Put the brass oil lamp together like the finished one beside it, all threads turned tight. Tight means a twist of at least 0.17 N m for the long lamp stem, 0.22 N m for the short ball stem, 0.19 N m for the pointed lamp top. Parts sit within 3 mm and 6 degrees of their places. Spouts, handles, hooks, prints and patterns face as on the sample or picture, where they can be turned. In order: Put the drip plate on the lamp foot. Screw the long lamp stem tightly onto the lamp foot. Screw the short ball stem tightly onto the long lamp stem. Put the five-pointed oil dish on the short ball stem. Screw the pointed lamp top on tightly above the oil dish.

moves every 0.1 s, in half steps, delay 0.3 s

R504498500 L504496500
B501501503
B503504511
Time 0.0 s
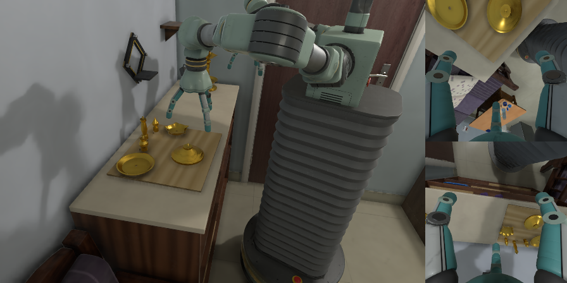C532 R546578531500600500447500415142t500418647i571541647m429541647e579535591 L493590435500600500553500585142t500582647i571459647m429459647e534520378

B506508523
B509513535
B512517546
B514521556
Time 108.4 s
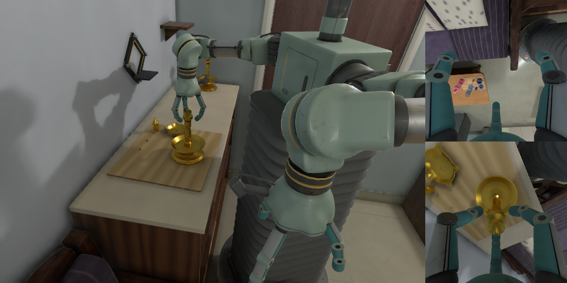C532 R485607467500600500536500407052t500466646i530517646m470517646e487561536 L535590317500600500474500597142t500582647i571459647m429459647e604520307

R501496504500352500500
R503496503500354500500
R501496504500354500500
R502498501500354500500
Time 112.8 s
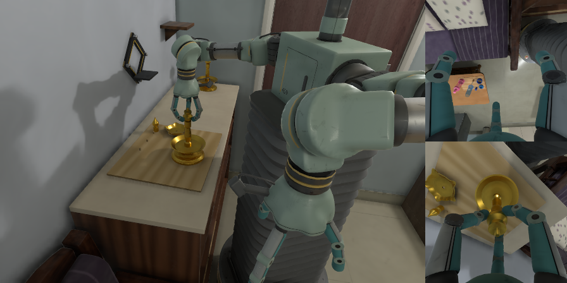C532 R484608467500600500493500400030t500478645i525506645m486516644e487565535 L535590317500600500474500597142t500582647i571459647m429459647e604520307

R505502503500502500500t501516493i473492487m516482488
R507500502500498500500t500501500i499500500m501500500
R507496502500494500500t500499500i501501500m499501500
R509492502500490500500t500498500i501502500m497501500
R507486502500488500500t500500499i499501500m500499499
R505478503500486500500t500499499i500501500m499499499
R502466501500482500500t500491500i506506500m491503500
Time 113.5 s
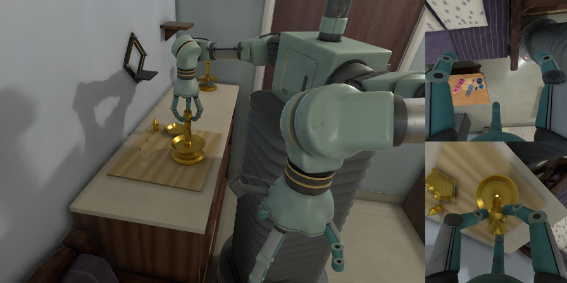C532 R484608467500600500495500400035t500475645i527507645m484518644e487565535 L535591317500600500474500597142t500582647i571459647m429459647e604520307

R502450501500474500500t500485501i508509501m484505501
R501440504498466500500t500490501i505508501m487502502
R498438509498460500500t500492501i506508501m489502501
R491462531500464500500t500494501i506507501m492501501
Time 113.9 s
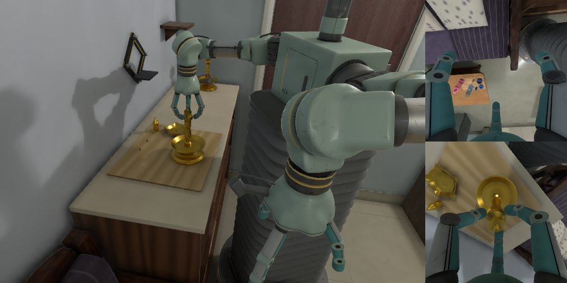C532 R485604467500600500503500400044t500469645i529511645m478519645e487563535 L535590317500600500474500597142t500582647i571459647m429459647e604520307

R483498562500472500500t500494501m494502501
R474536591500482500500t500493500i506504500m494503500
R470560607500490500500i504503500
R468572609500492500500t500494500i505503500m494503500
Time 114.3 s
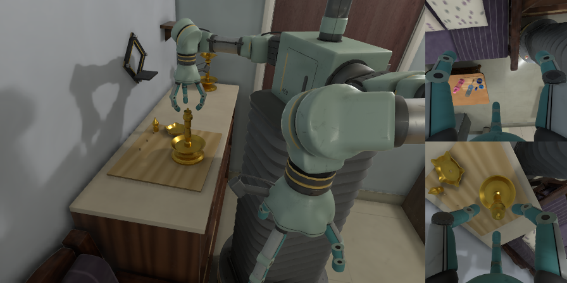C532 R484596469500600500524500403068t500458647i536520647m464521646e487555536 L535591317500600500474500597142t500582647i571459647m429459647e604520307

R470574607500494500500m496502500
R469574605500492500500t500495500i505503500m495502500
R469574605500492502500
R469574605500492502500t500495500i505503500m495503500
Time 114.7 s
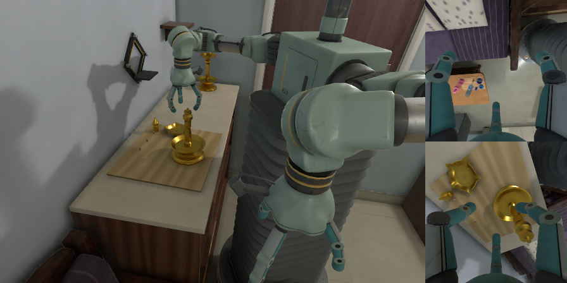C532 R479606485501600500531500405081t500451647i542524647m458525647e495558551 L535590317500600500474500597142t500582647i571459647m429459647e604520307

R469574605500494502500
R472572594500494500500t500495500i505503500m495503500
R480568575
R488562551t500496500i504502500m496502500
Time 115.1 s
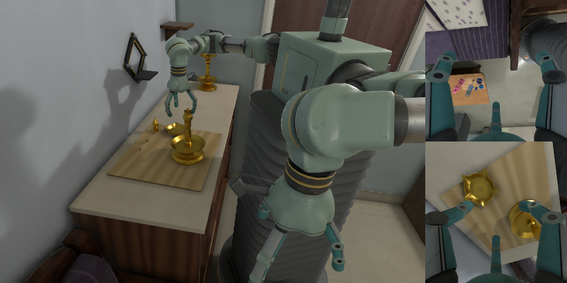C532 R473618502500600500535500406092t500446647i547527647m453527647e506562563 L535590317500600500474500597142t500582647i571459647m429459647e604520307

R494552526500498502500
R499538511
R500520502i501501500
hold
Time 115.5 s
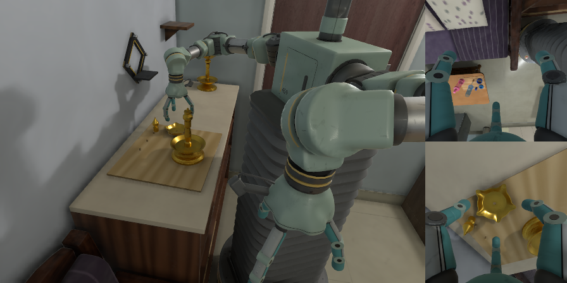C532 R470630515501600500537499407102t500441647i551529647m449530647e514564569 L535590317500600500474500597142t500582647i571459647m429459647e604520307

hold
hold
hold
hold
